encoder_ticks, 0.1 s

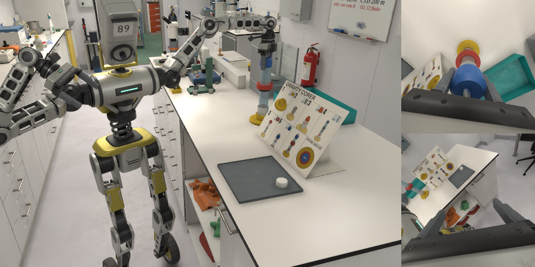R joints 52 71 19 138 -55 93 40, 254 -210 365, 50 62 -61, 63 -74 -24, 110. L joints -1 135 -52 53 -25 88 140, 201 698 303, 0 0 -100, -35 94 0, 59. Torso joints 467. Base. Camera 1336 -478 726, -74 50 -45, 57 82 -2
2642,2856,2262,3622,1421,3112,2498,110,2035,3584,1455,2648,1769,3053,3639,59,467,0,0,2048

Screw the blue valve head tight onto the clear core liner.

2649,2862,2253,3622,1423,3106,2497,110,2068,3559,1492,2652,1704,3061,3389,49,467,0,0,2048
